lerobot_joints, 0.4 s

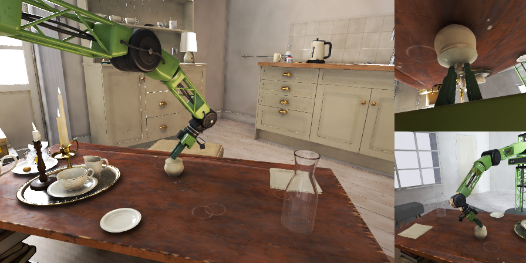R joints -8 97 34 24 81 30, 981 233 506, -53 33 -79, -53 -85 0, 19. Torso joints 707. Base. Camera 298 -600 944, 68 67 -28, 70 -71 2
{"j1.pos": -8.3, "j2.pos": 96.6, "j3.pos": 34.1, "j4.pos": 24.0, "j5.pos": 81.0, "j6.pos": 29.7, "grip.pos": 18, "t1.pos": 707.0, "forward.pos": 0.0, "left.pos": 0.0, "turn_left.pos": 0.0}

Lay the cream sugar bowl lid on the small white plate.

{"j1.pos": -7.7, "j2.pos": 89.1, "j3.pos": 51.3, "j4.pos": 24.7, "j5.pos": 72.3, "j6.pos": 25.4, "grip.pos": 0, "t1.pos": 707.1, "forward.pos": 0.0, "left.pos": 0.0, "turn_left.pos": 0.0}
